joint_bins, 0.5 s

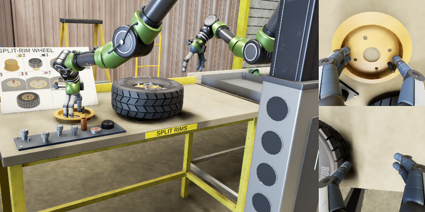R joints 6 22 90 44 -107 84, 623 -197 187, 22 4 -98, 17 -99 0, 99, tips 0 -58 146, 12 58 147, -12 57 147. L joints 23 33 46 39 -64 104, 653 400 22, 0 0 -100, 77 -63 0, 99, tips 0 58 147, 12 -57 148, -12 -58 147. Torso joints 768. Base. Camera -568 777 436, 80 -53 -29, -54 -84 5

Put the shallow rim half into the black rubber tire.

128 128 128 128 128 128 200 128 128 128 128 128 128 128 128 128 123 114 204 119 73 159 255 128 128 128 128 128 128 128 128 128 128 128 128 128
